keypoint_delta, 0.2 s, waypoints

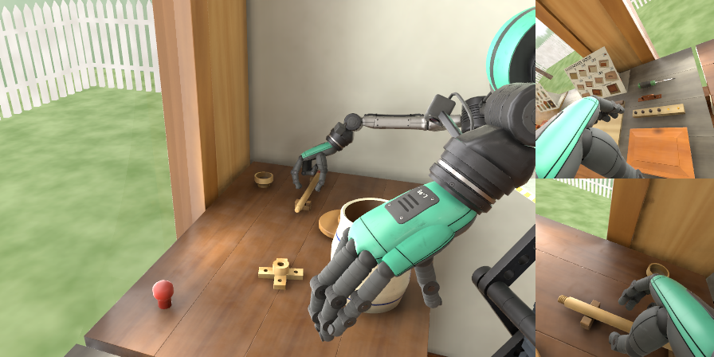R 115 603 1237, -13 92 -36, -94 1 35, 42, tips 15 19 124, 24 75 125, 6 75 125, -10 40 66, -22 39 59. L 107 313 372, 0 100 0, 98 0 18, 96, tips 15 12 123, 21 -106 124, 4 -106 125, -13 -107 122, -28 -104 102. Base. Camera 652, 0 42 91, 100 1 0

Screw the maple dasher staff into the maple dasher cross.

R499515499494500504508499499t500503500i500495500m500495499r500501500l500500500 L500500500 B500500500
